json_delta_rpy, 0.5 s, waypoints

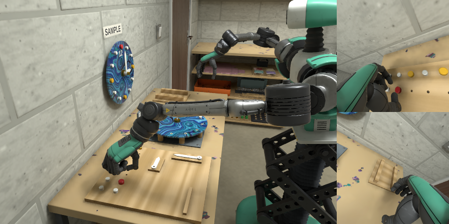R 470 -214 156, -1 0 -100, 96 -27 -1, 60, tips 15 9 124, 21 84 126, 4 85 125, -12 85 121, -28 87 109. L 632 499 47, -1 0 -100, -86 -51 1, 11, tips 17 -28 107, 18 -65 108, 7 -44 74, -10 -40 66, -22 -39 60. Base. Camera 349 1050 528, 23 -88 -42, -97 -25 0

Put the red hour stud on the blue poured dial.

{"right": {"position": {"x": -0.2, "y": -0.3, "z": -0.9}, "rotation": {"roll": 0.0, "pitch": 0.1, "yaw": 0.0}, "grip": 0.62, "thumb": {"thumb_x": 0.0, "thumb_y": -0.1, "thumb_z": 0.1}, "index": {"index_x": -0.1, "index_y": -0.2, "index_z": 0.0}, "middle": {"middle_x": 0.0, "middle_y": 0.1, "middle_z": 0.0}, "ring": {"ring_x": -0.3, "ring_y": 0.1, "ring_z": 0.4}, "little": {"little_x": 0.7, "little_y": 0.3, "little_z": 0.1}}, "left": {"position": {"x": 4.3, "y": 7.6, "z": -38.7}, "rotation": {"roll": 0.2, "pitch": -0.3, "yaw": 0.0}, "thumb": {"thumb_x": 0.0, "thumb_y": 0.8, "thumb_z": 0.6}, "index": {"index_x": 0.0, "index_y": 0.0, "index_z": -0.1}, "middle": {"middle_x": 0.0, "middle_y": -0.2, "middle_z": -0.2}, "ring": {"ring_x": 0.0, "ring_y": 0.0, "ring_z": -0.2}, "little": {"little_x": 0.3, "little_y": 0.4, "little_z": -0.3}}, "base": {"forward": 0.1, "left": -0.1, "turn_left": 0.0}}
